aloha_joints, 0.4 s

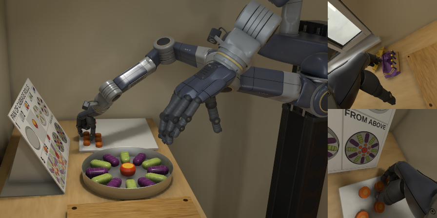R joints 55 89 -117 70 57 -60 93, 571 -475 32, 0 0 -100, 51 -86 0, 22, tips 15 21 125, 15 73 125, 7 43 74, -10 40 66, -22 39 59. L joints -7 105 62 66 -60 -101 -51, 580 379 387, 0 0 -100, -100 0 0, 96, tips 15 12 123, 21 -106 124, 4 -106 125, -13 -107 122, -28 -104 102. Torso joints 549. Base. Camera 945 1009 675, -41 -85 -32, -91 42 5
[-0.124, 1.835, 1.074, 1.153, -1.048, -1.765, -0.891, 1.00, 0.015, 0.012, 0.123, 0.021, -0.106, 0.124, 0.004, -0.106, 0.125, -0.013, -0.107, 0.122, -0.028, -0.104, 0.102, 0.954, 1.553, -2.038, 1.216, 0.997, -1.041, 1.620, 0.23, 0.015, 0.021, 0.125, 0.015, 0.073, 0.125, 0.007, 0.043, 0.074, -0.010, 0.040, 0.066, -0.022, 0.039, 0.059, 0.549, 0.000, 0.000, 0.000]

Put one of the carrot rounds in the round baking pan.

[-0.125, 1.833, 1.074, 1.154, -1.047, -1.765, -0.892, 1.00, 0.015, 0.012, 0.123, 0.021, -0.106, 0.124, 0.004, -0.106, 0.125, -0.013, -0.107, 0.122, -0.028, -0.104, 0.102, 0.950, 1.549, -2.052, 1.211, 0.994, -1.029, 1.631, 0.23, 0.015, 0.021, 0.125, 0.015, 0.072, 0.125, 0.007, 0.044, 0.074, -0.010, 0.040, 0.066, -0.021, 0.040, 0.059, 0.550, 0.000, 0.000, 0.000]
